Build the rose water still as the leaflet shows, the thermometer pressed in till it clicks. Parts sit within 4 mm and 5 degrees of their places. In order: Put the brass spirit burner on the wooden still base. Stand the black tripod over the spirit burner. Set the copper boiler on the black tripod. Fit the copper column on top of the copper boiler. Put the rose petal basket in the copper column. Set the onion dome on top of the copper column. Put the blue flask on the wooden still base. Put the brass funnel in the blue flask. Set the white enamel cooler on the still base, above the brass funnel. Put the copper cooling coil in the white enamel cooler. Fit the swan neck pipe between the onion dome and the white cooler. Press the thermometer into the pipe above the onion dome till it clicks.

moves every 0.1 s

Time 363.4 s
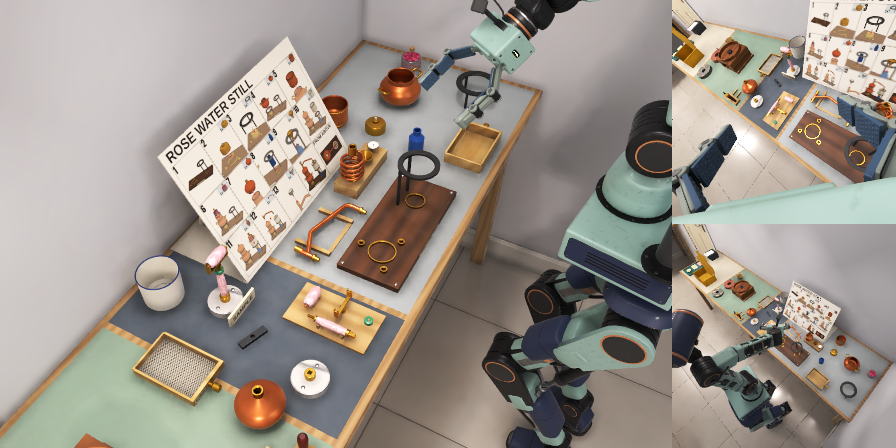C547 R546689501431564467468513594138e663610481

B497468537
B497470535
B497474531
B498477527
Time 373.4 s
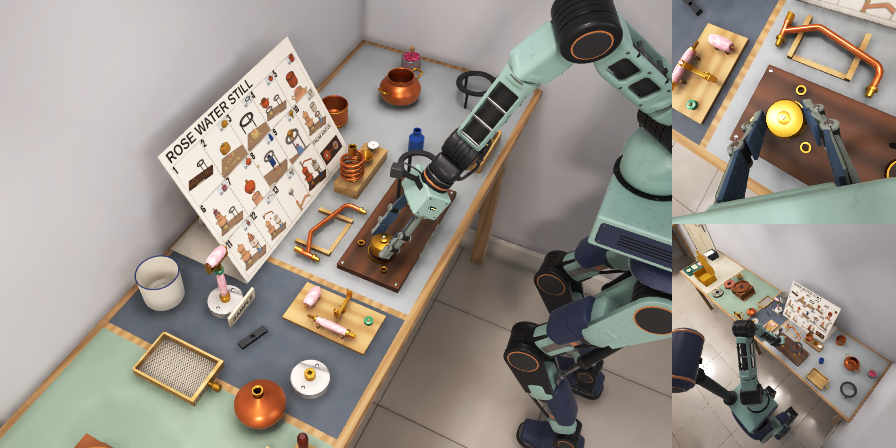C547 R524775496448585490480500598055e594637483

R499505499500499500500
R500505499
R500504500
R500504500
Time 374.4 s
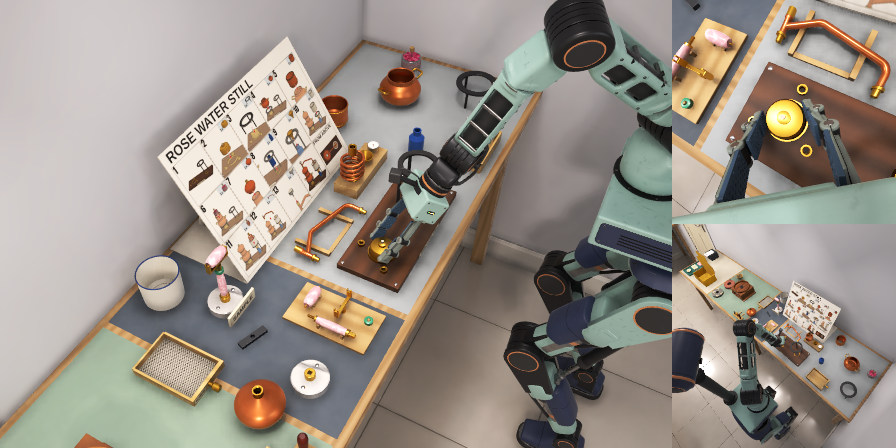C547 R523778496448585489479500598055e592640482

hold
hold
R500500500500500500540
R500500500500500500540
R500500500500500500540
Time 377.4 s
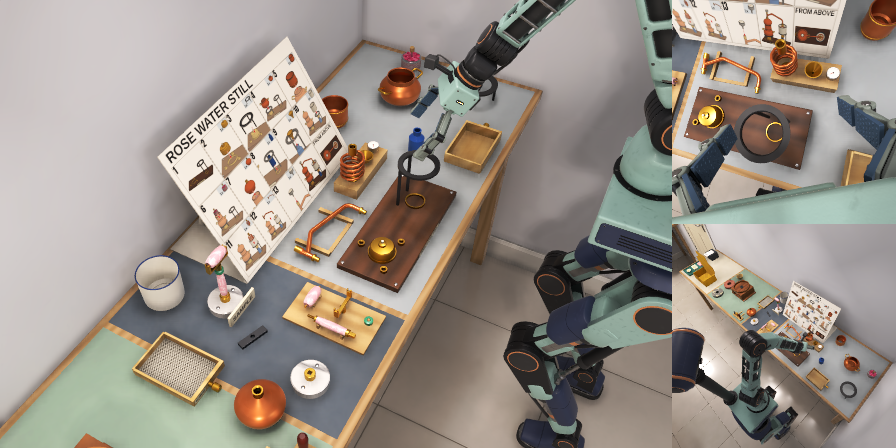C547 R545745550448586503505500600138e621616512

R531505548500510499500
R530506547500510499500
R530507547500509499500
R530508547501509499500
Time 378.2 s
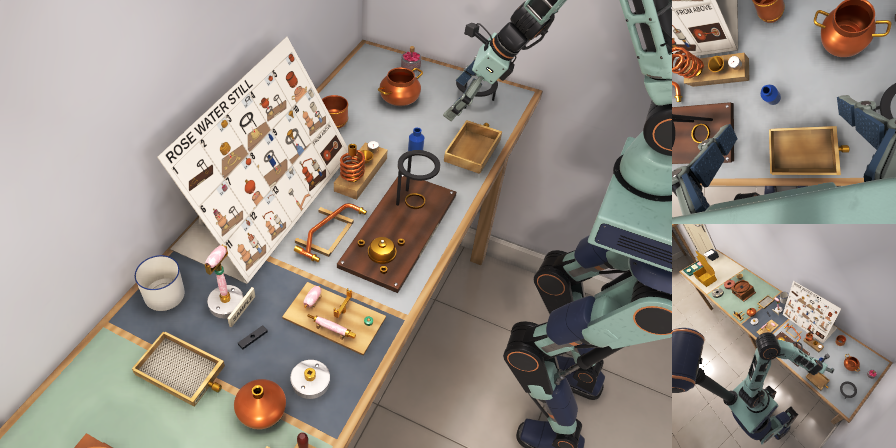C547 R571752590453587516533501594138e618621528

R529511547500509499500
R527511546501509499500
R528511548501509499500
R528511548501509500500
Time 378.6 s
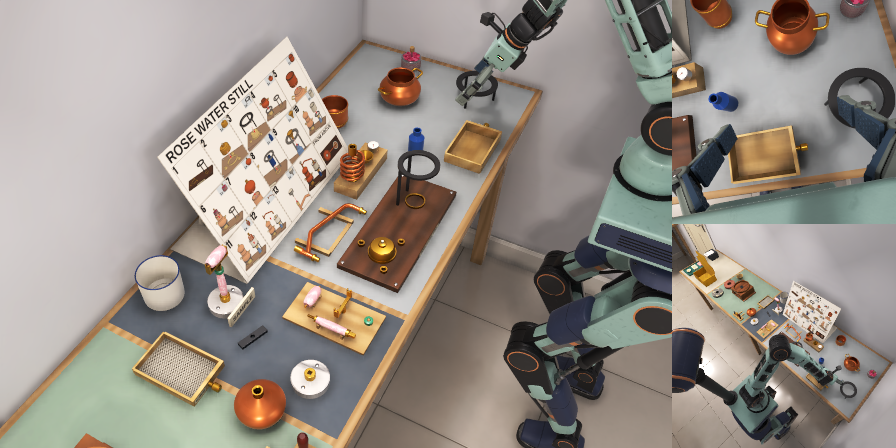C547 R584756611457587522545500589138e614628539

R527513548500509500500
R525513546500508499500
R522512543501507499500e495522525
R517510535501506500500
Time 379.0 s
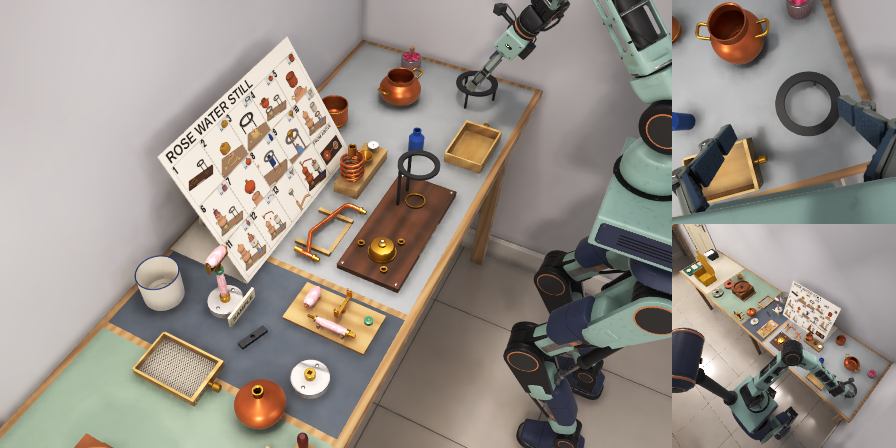C547 R595762631460588527556500583138e613637552

R511509525501505500500
R505508514
R500506506
hold
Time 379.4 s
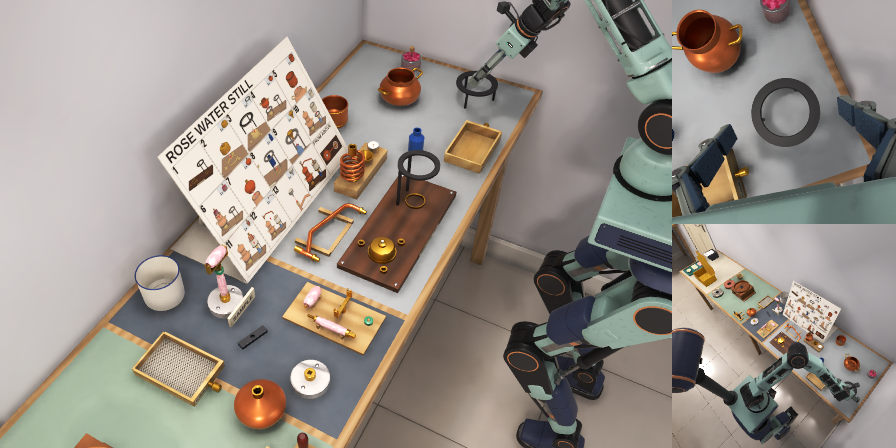C547 R598765638461588529559500581138e612642557

R500501501
R500500500
hold
R499501500
R498505500
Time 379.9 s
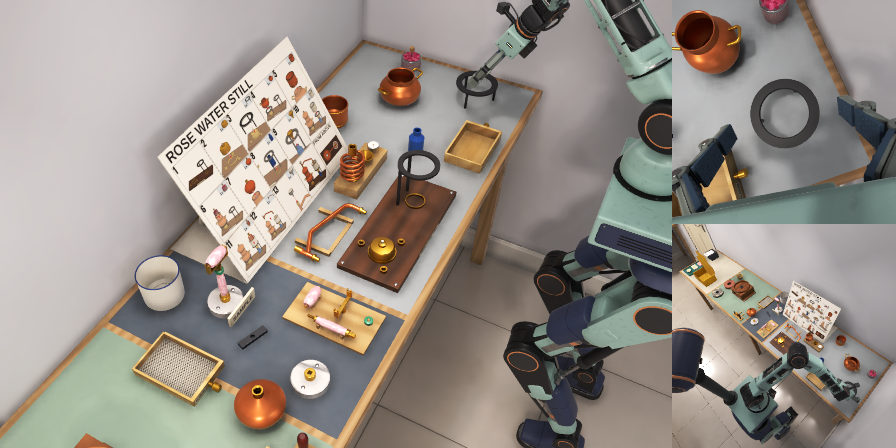C547 R598766638461587529559500580138e612643557

R496511501
R494518502
R493521503
R494519504
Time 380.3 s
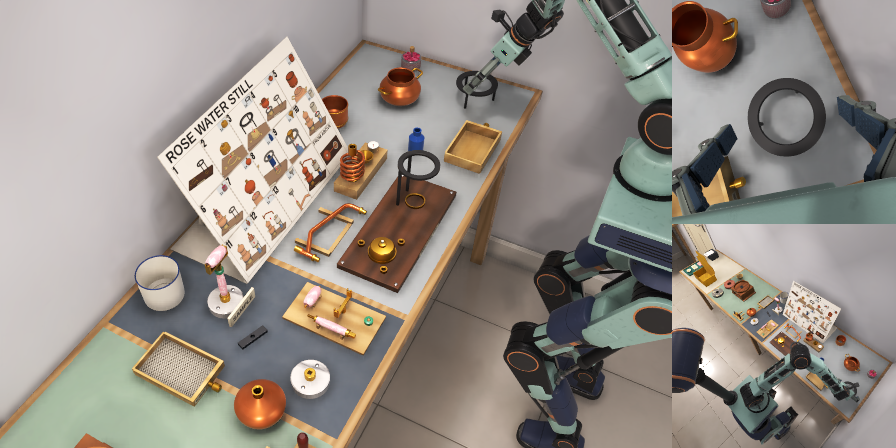C547 R595773639461588529559500581138e610647560

R496515504500501500500
R497511502
R498507501
R499503501
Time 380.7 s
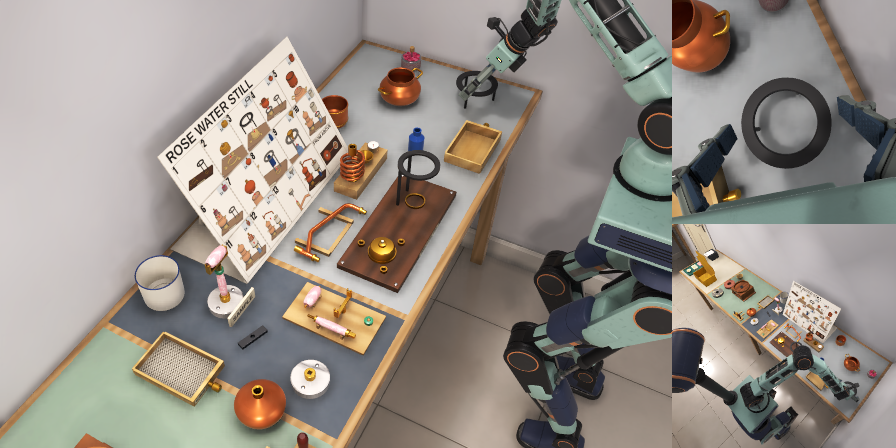C547 R594778640462588529560500580138e609651562

hold
hold
R500500500500500500466
hold
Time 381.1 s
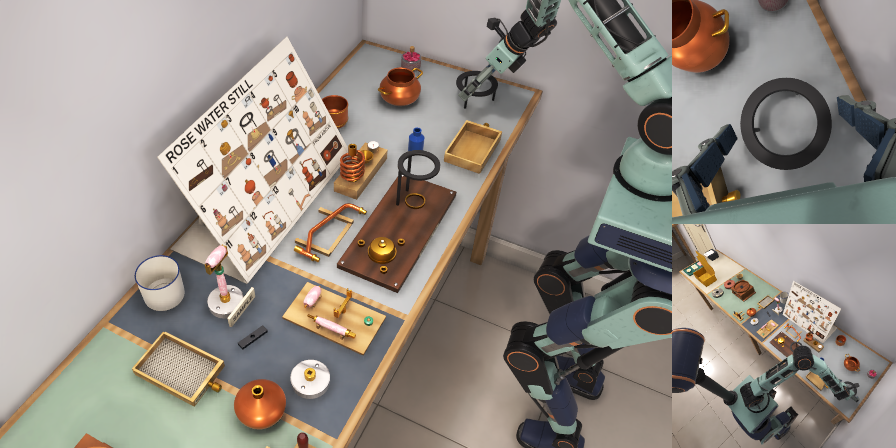C547 R594778640462588529560500580136e609651563

hold
hold
hold
hold
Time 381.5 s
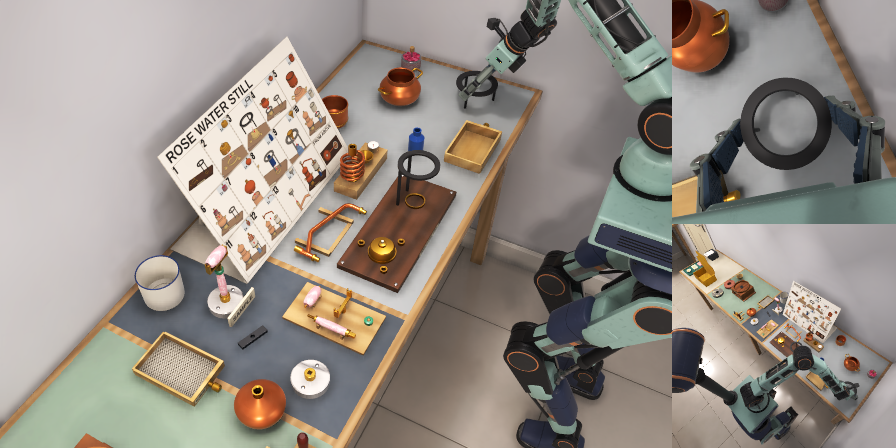C547 R594778640462588529560500580112e609651563

R500499500
R500496500
R499491499500500500490
R497487495500499500500
R494486489500498500500
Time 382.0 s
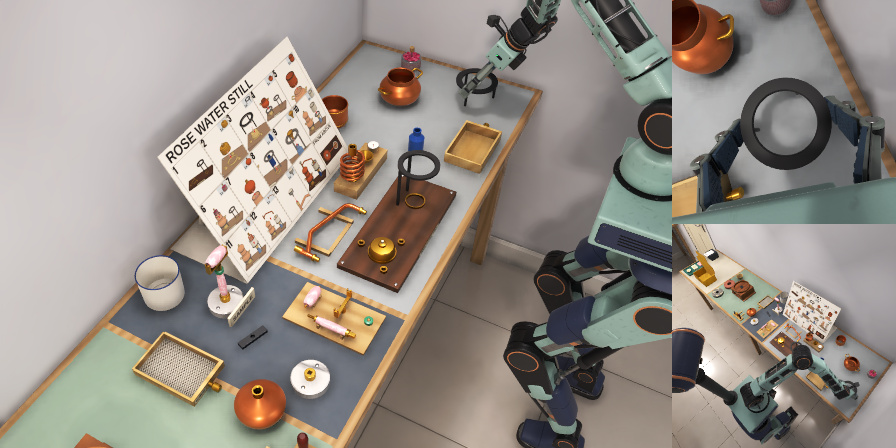C547 R593775640461588529559500580112e610649561

R489483480500497500500e496484482
R485480471500496500500
R481476463500496500500
R479474459499495500500
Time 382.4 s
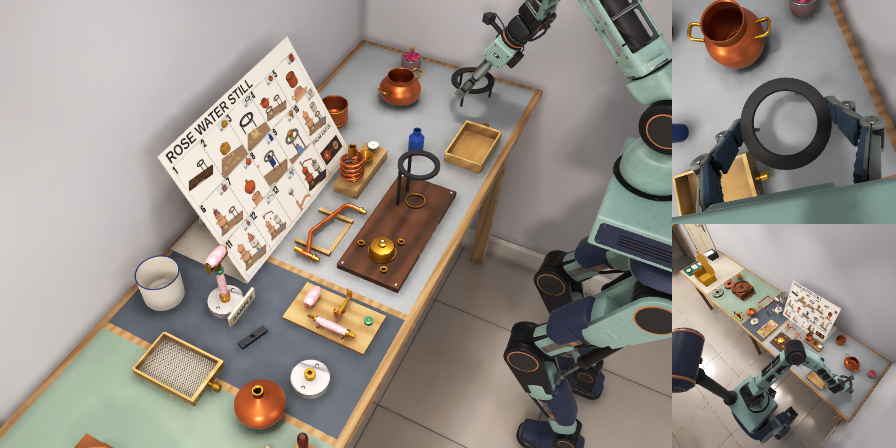C547 R587767628460587527555499583112e609640551

R479475457499495500500
R479475456499495500500
R479476457500494500500
R479475456499494500500
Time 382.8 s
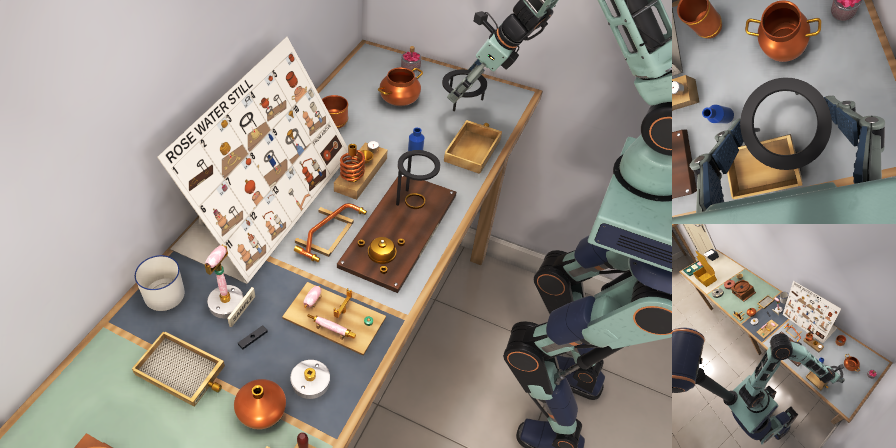C547 R578756610458588524549499587112e612628536

R479476455499495500500
R480477455499495500500
R480478454500494500500
R480477453500494500500
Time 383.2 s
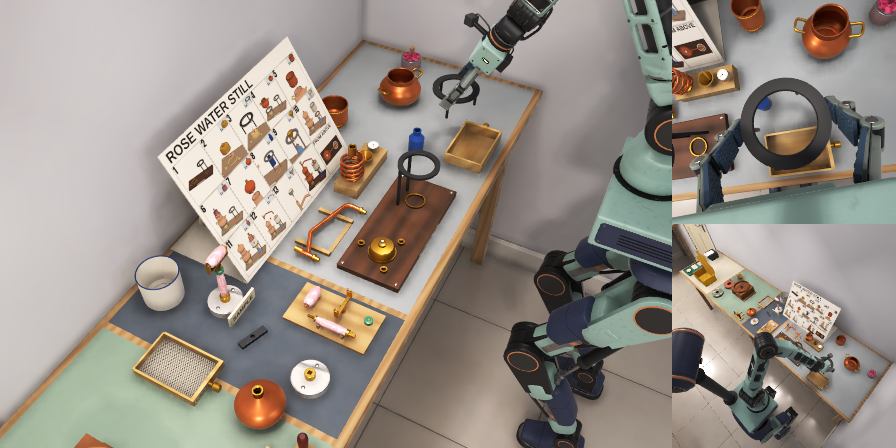C547 R570747592457588521543499590112e620618522

R481479454499495500500
R481480453499495500500
R481481453499494500500
R482482453499494501500
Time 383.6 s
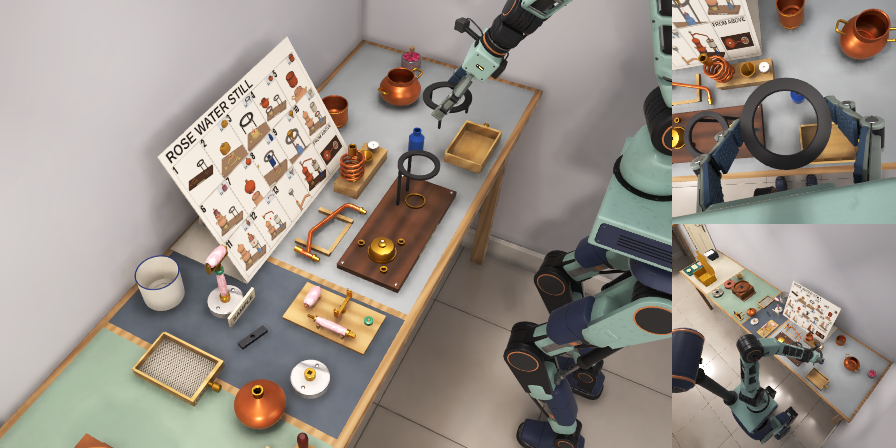C547 R561737570455588517534499594112e630613511

R481484452500494501500
R482486451500495500500
R481488450499494500500
R481491450499494500500
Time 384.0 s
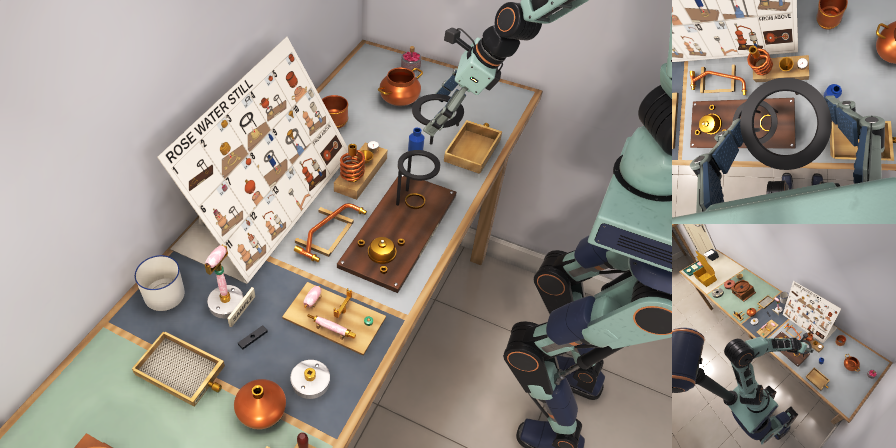C547 R553732551454588514527499596112e638610504

R480495450499494500500
R480499449500494500500
R480505450500493500500
R480511452499493500500
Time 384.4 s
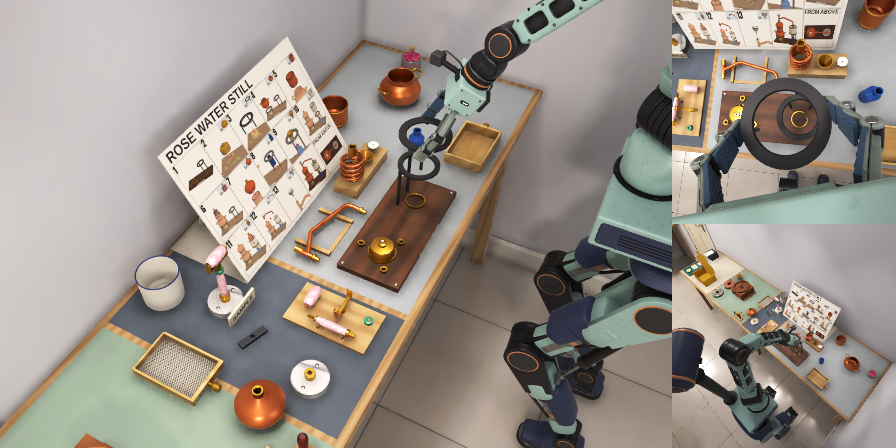C547 R543732527453588509517499599112e636611498

R479518454499493501500
R478523457499493501500
R477529461499493500500
R478533466499494500500
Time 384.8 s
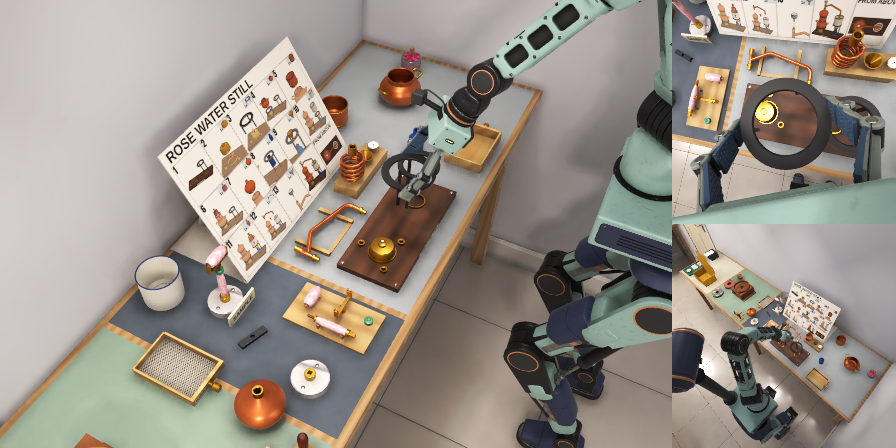C547 R533742509452588504507500600112e624615493

R478536470499494500500
R478536475500494501500
R481532482500495501500
R485527487499496500500
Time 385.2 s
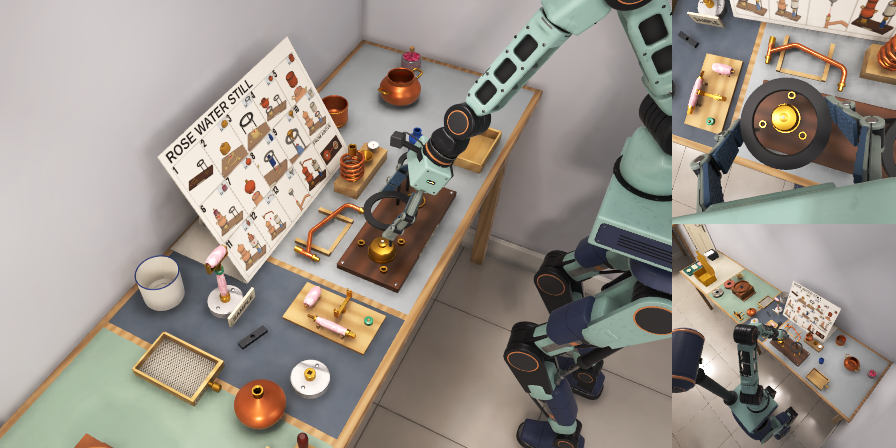C547 R525756498452588500499499600112e607623497

R492522493
R497522498
R500519501
R500514501
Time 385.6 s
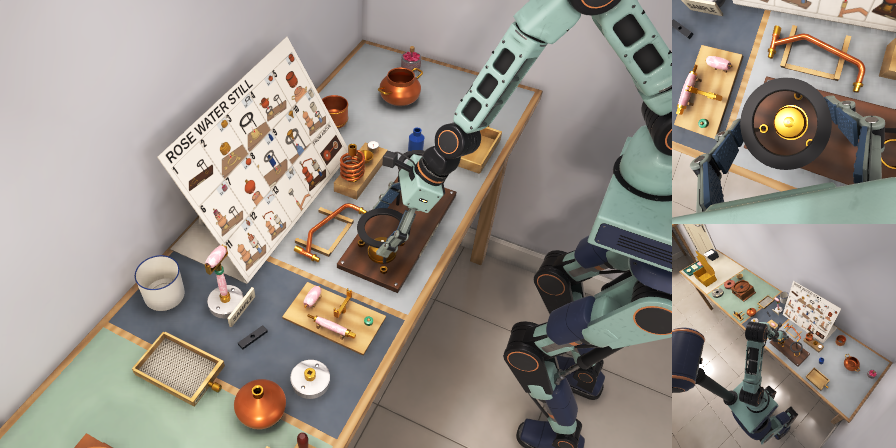C547 R522767496452588499497500600112e599630505

R501508500
hold
hold
hold
hold
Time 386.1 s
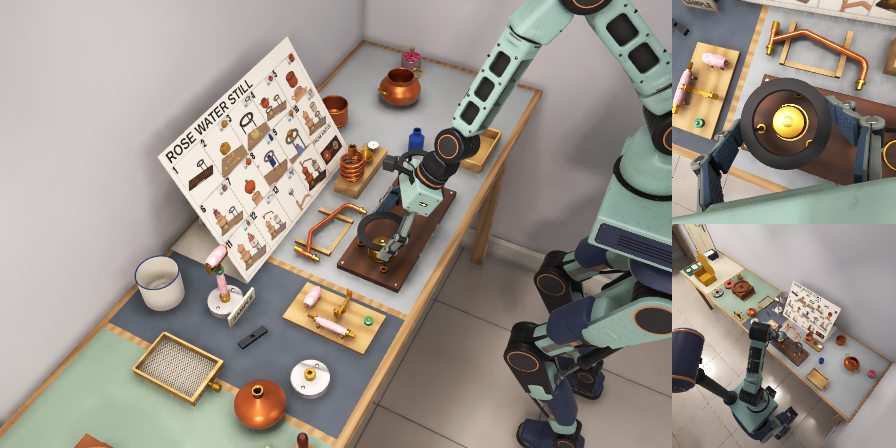C547 R522769496452588498497500600112e597631507

R500501501
R500502501
R499504501
R499505501
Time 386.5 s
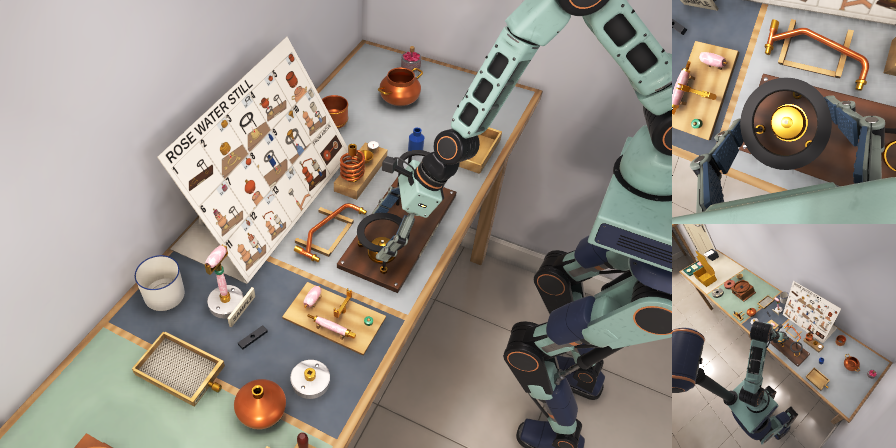C547 R522770496452588498497500600112e596632508

R500505501
R500504501
R501505500
R500505500
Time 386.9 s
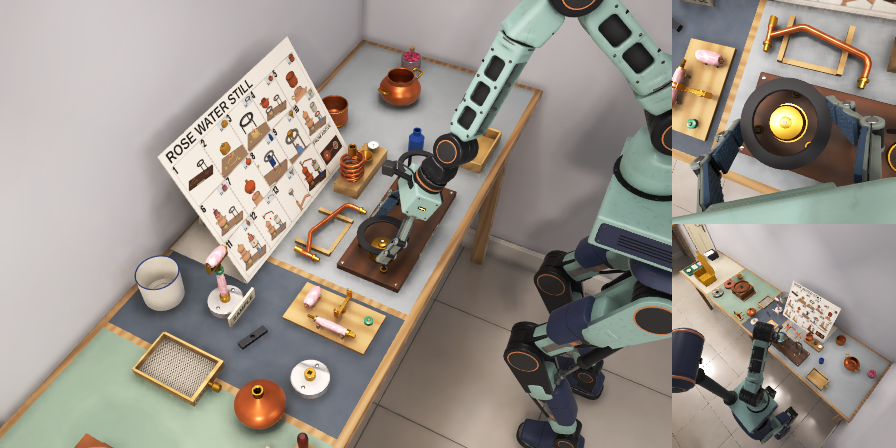C547 R522773496452588498496500600112e594634510

R500504500
R500503500
hold
hold
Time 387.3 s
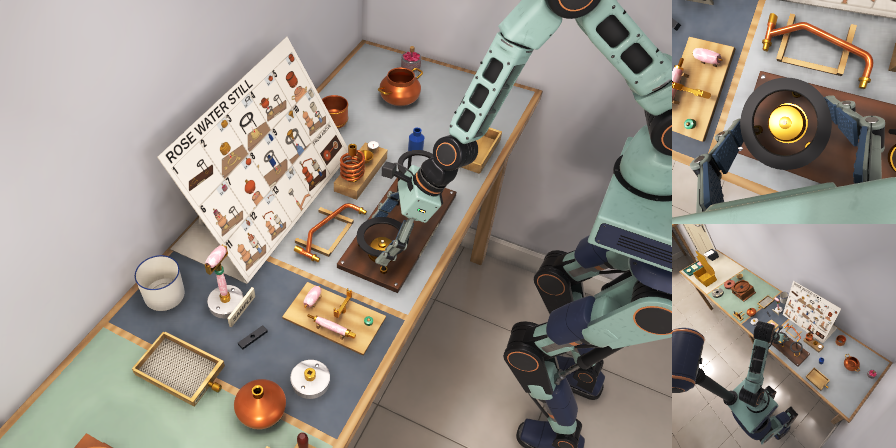C547 R522774496452588499496500600112e594635511

R500502500500500500521
hold
R500501500
hold
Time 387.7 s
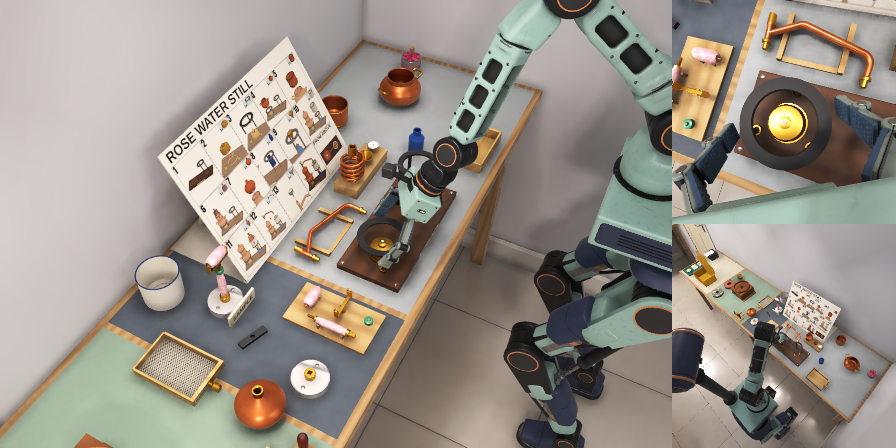C547 R522774496452588499496500600133e593635511

hold
hold
R501498500
R502493500
R504488500
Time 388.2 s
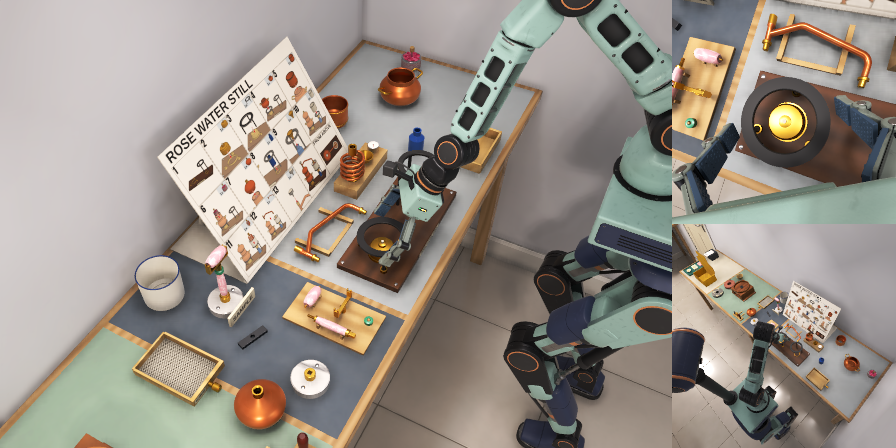C547 R522772496452588499497500600133e594634511

R505483501
R504483504
R499484512
R495485522
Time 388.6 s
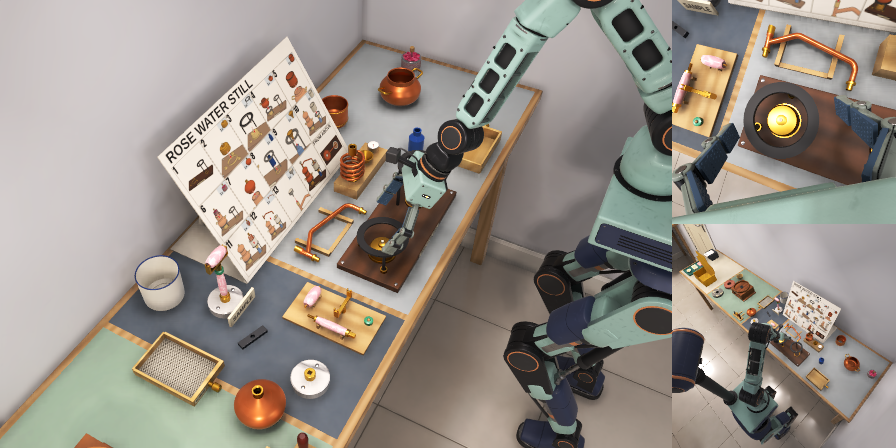C547 R523765500452588499496500600133e600629509

R490482533
R488480541500501500500
R488479547500502499500
R490480550500504500500
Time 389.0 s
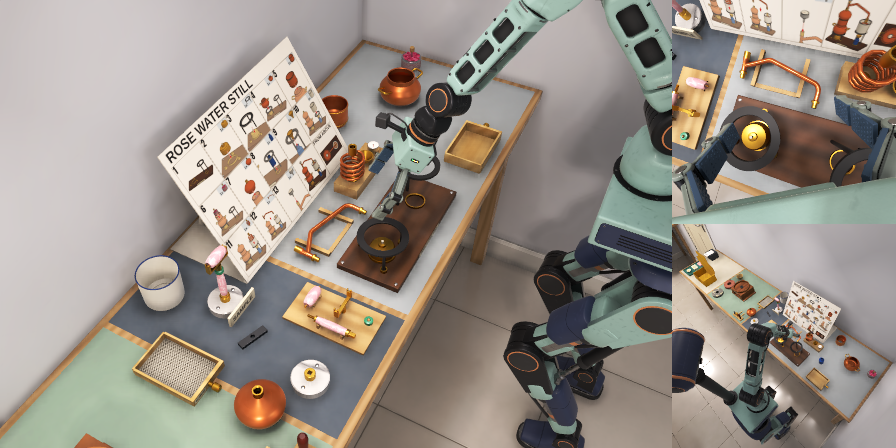C547 R519758515452588499498500600133e604626510

R494483551500506500500
R500488554500508500500
R507493552500509500500
R512497553501511500500
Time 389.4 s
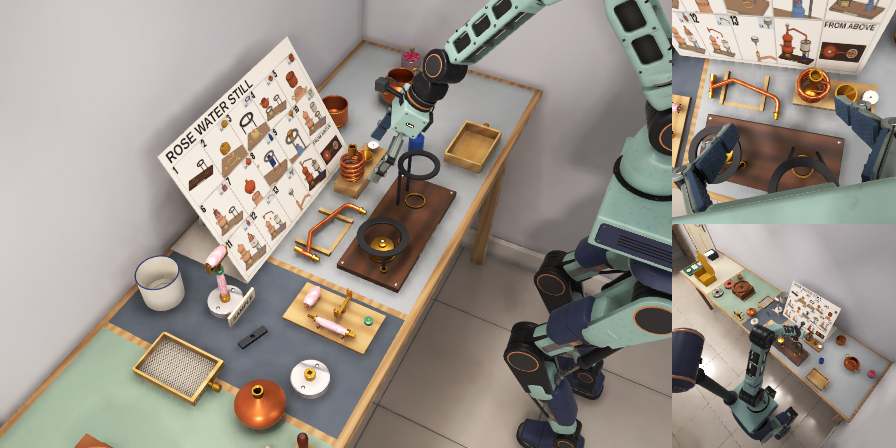C547 R520752541453588505511501599133e606625515

R516500552501511500500
R518503551500510500500
R519504552500509500500
R518503551501508501500
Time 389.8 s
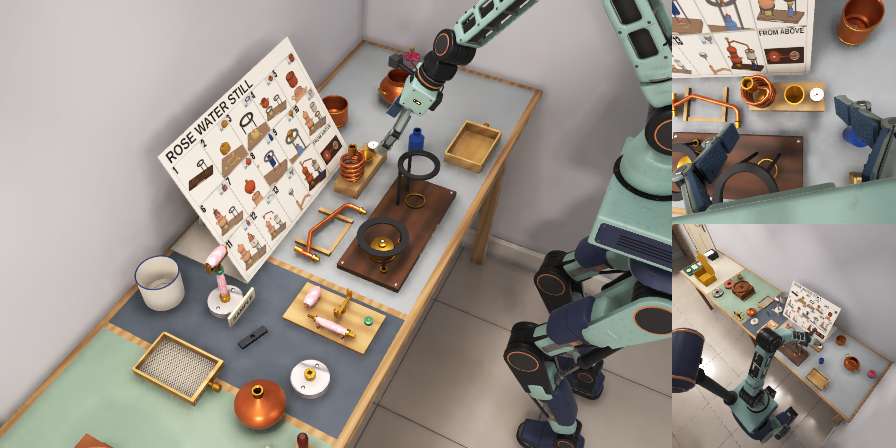C547 R527753560454588511524501597133e609625523

R518503551501507500500
R517503552500507500500
R516503554500507500500e504507525
R515502552500506500500e504508524
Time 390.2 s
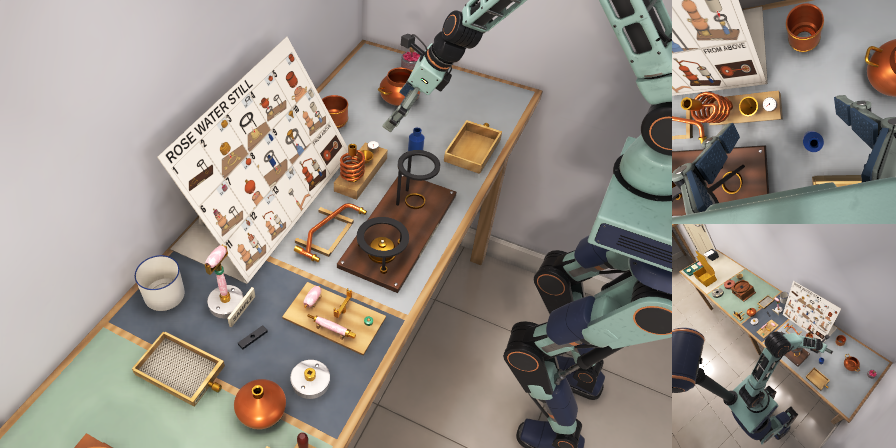C547 R535754586455588516535501594133e611628534

R514500553501505500500
R513500552501505500500
R512500554500505500500
R512501554500504500500
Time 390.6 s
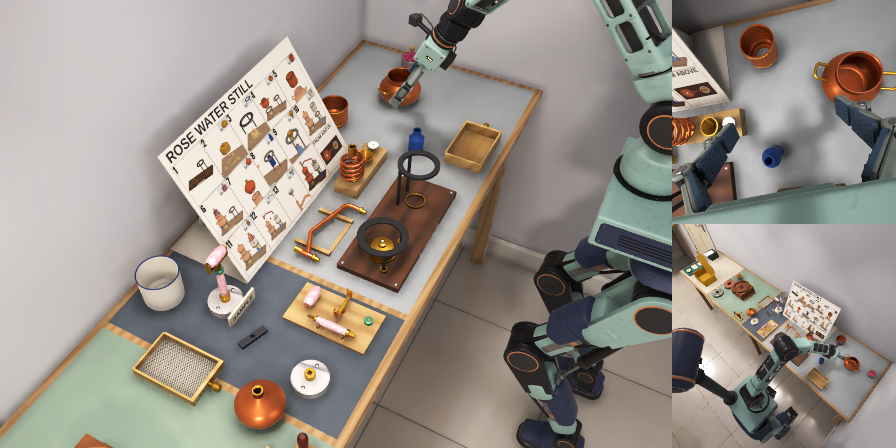C547 R541754608456588519541501591133e611632543

R511501554501504500500
R510500553501504500500
R508499550500503500500
R507500546501503501500
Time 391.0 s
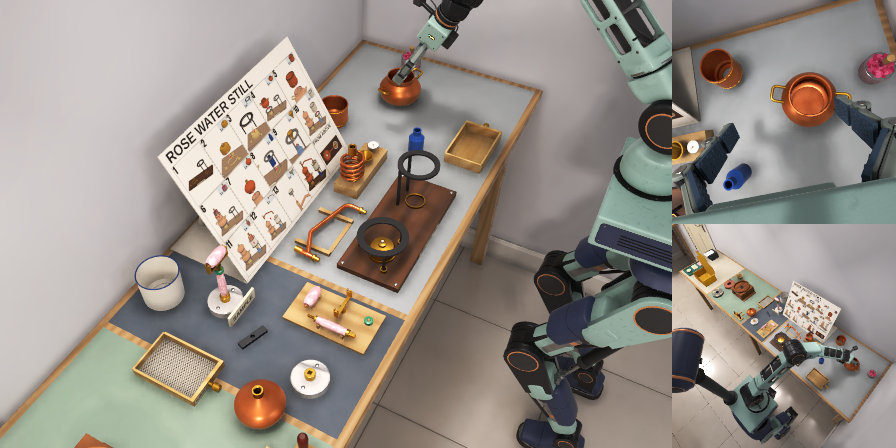C547 R545754628458588521545501589133e609641552

R505501537
R503502526501501500500
R500504515500501500500
R498505506
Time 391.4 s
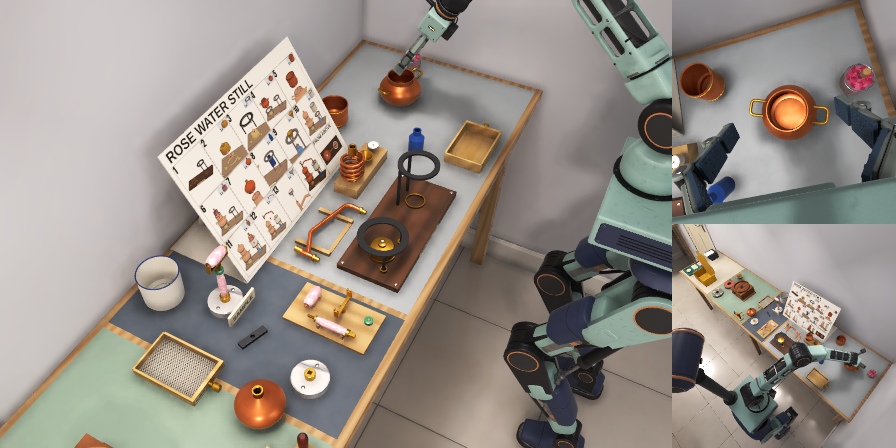C547 R546755640458588522547501588133e609647559

hold
hold
hold
hold
R499504500501500500467
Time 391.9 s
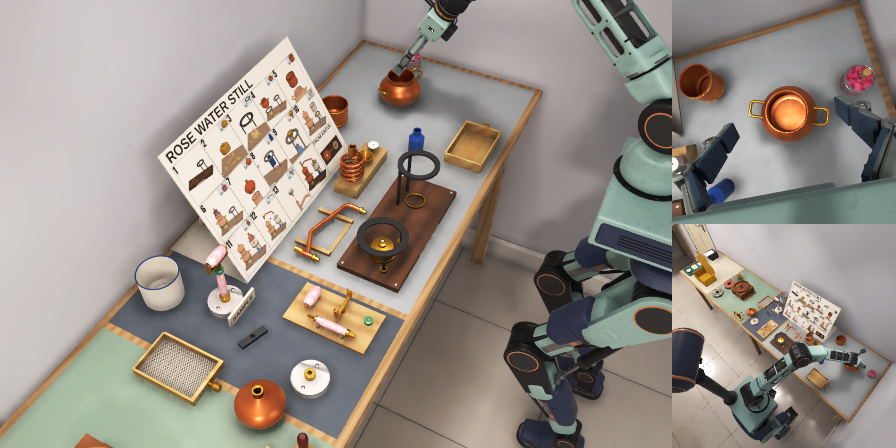C547 R546756641457588522547500588133e608648559

R498509501
R496517502
R495521504
R494521503
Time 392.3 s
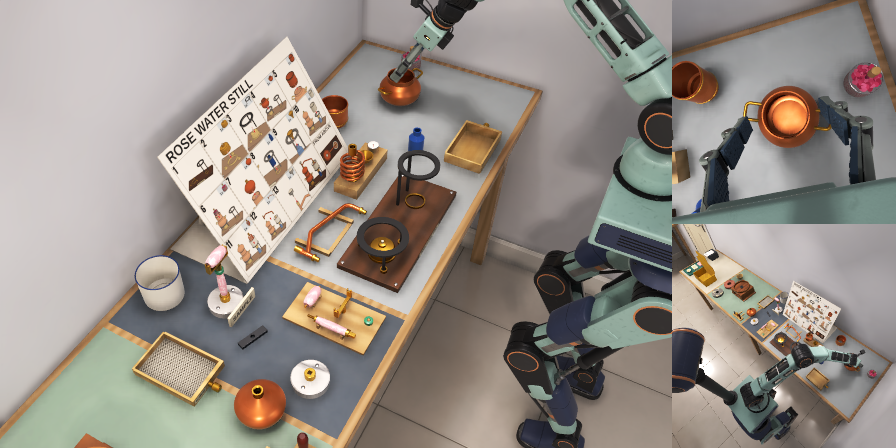C547 R544762642458588523547500588100e607652561

R495517502
R495512502
R497508502
R498504501
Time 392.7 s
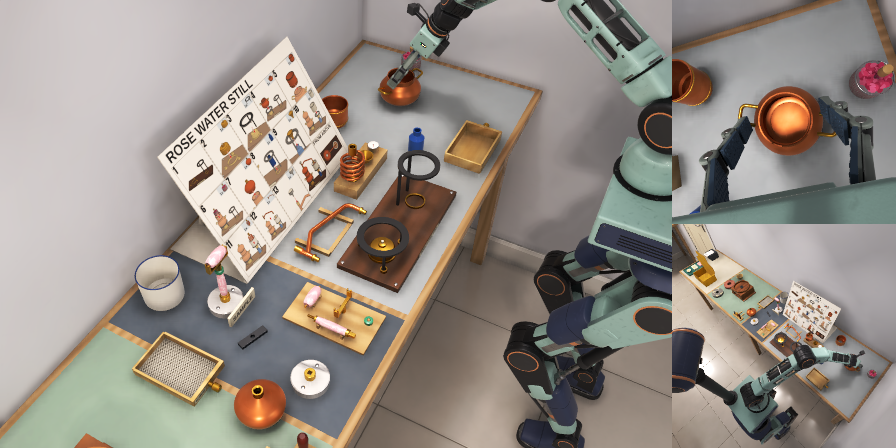C547 R542768643458588523547500588100e605657563

hold
hold
R500500499501500500466
hold
hold
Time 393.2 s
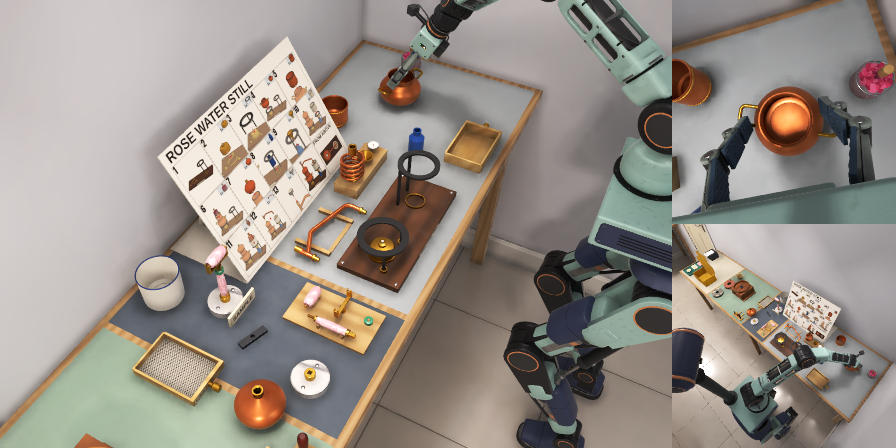C547 R542768643458587524547499588094e605656563

hold
hold
R500500500
hold
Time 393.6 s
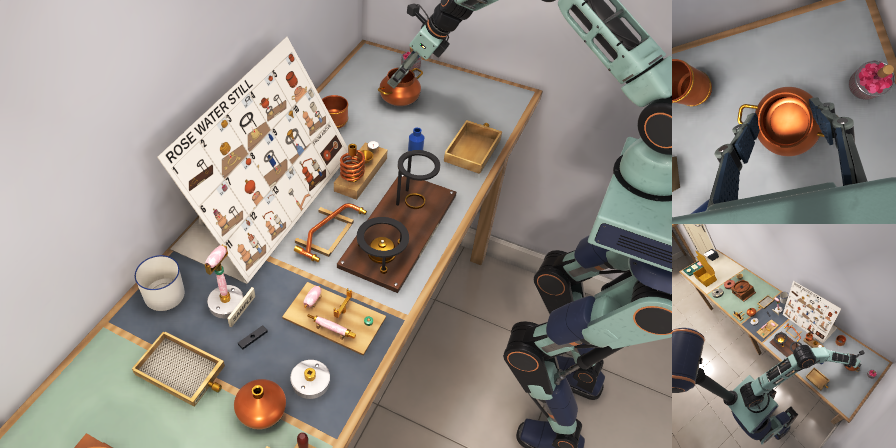C547 R542768643458587524547499588075e605656563

R500496500
R500491499
R498485494500500501500
R497483486
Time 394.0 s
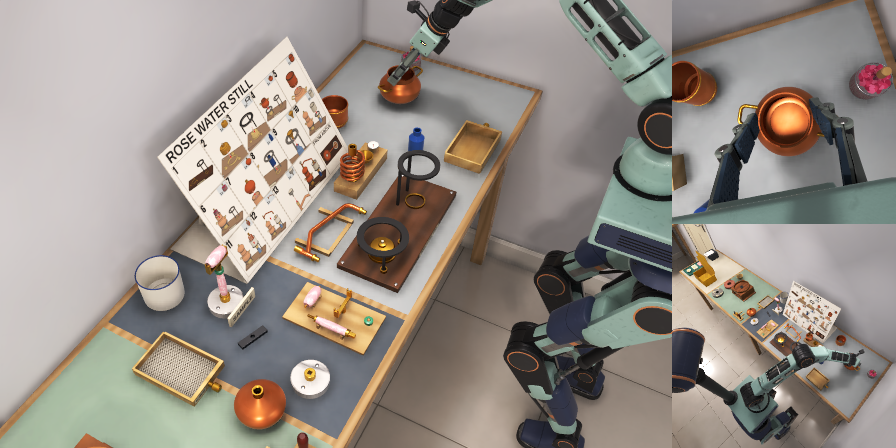C547 R542765641457587524547500588075e606654562

R494480475501501502500
R492478466501500503500
R490475458500500503500
R490475454500500503500
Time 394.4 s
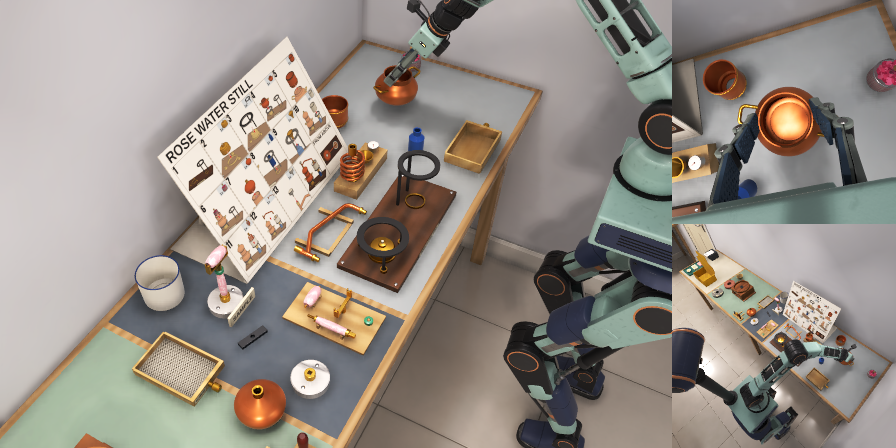C547 R538756625454585525548500588075e608642553

R489475452500499503500
R490477453501499503500
R489477452501499503500
R489477450500499503500
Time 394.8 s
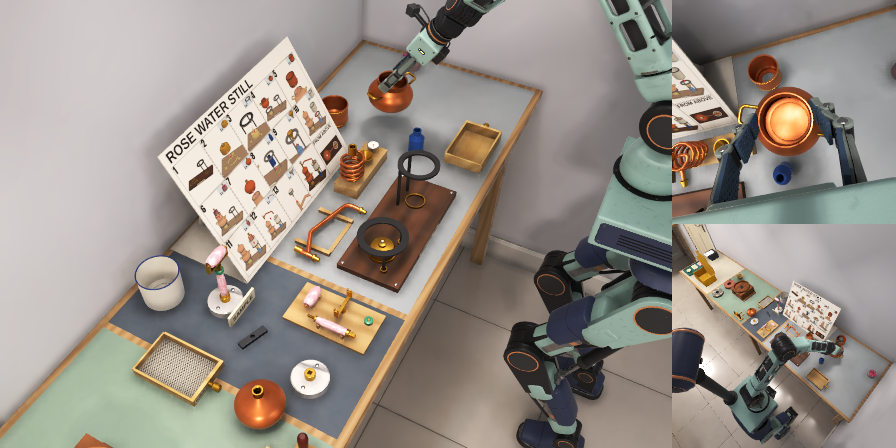C547 R534747607450582527547500588075e613630541

R489478451500499504500
R490480452501498504500
R490480451500498503500
R490480450500498503500
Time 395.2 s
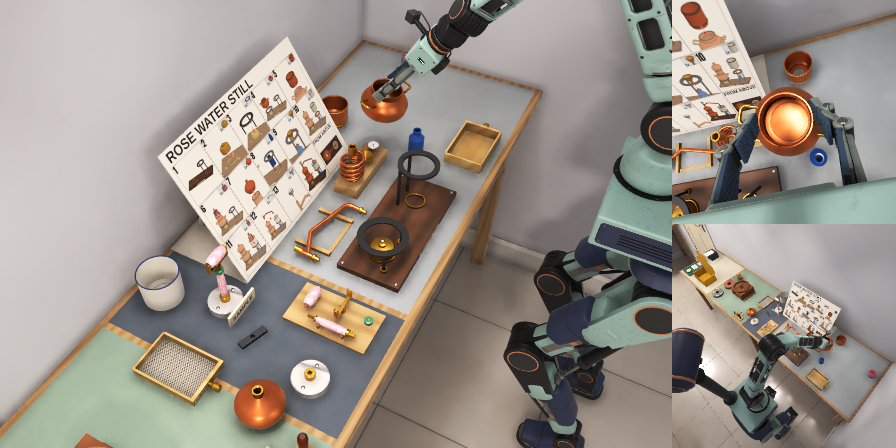C547 R528737583445579526545502589075e618622530

R490482449501498503500
R491482448501498503500
R490484448500497503500
R491486449500497503500
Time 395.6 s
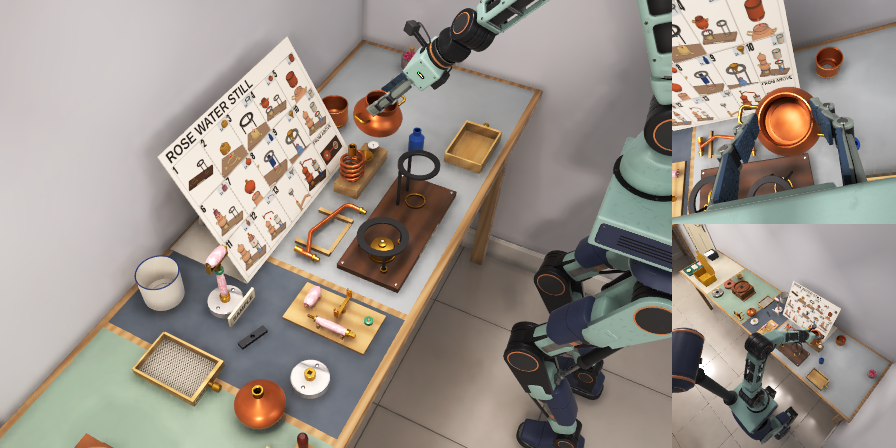C547 R524730561441576526542502591075e623617518

R492488447501496503500
R493489445501495502500
R494493446500495501500e503496471
R495498446500494500500e501498471
